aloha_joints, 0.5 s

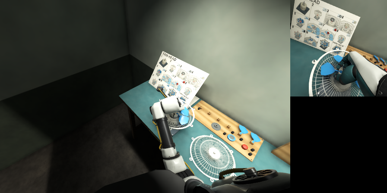R joints 9 -2 105 -31 -84 70, 477 -299 119, 29 10 -95, 35 -94 1, 6, tips 15 31 124, 15 61 125, 7 43 68, -9 40 61, -21 38 56. Torso joints 430. Base. Head -15 46. Camera 70 -24 708, 67 -18 -72, -26 -97 0
[0.164, -0.042, 1.834, -0.546, -1.470, 1.221, 0.06, 0.015, 0.031, 0.124, 0.015, 0.061, 0.125, 0.007, 0.043, 0.068, -0.009, 0.040, 0.061, -0.021, 0.038, 0.056, 0.430, 0.000, 0.000, 0.000, -0.262, 0.802]

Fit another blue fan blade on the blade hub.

[0.212, 0.015, 1.891, -0.523, -1.628, 1.261, 0.05, 0.014, 0.032, 0.124, 0.015, 0.061, 0.126, 0.007, 0.042, 0.072, -0.010, 0.040, 0.065, -0.021, 0.039, 0.059, 0.430, 0.000, 0.000, 0.000, -0.261, 0.802]
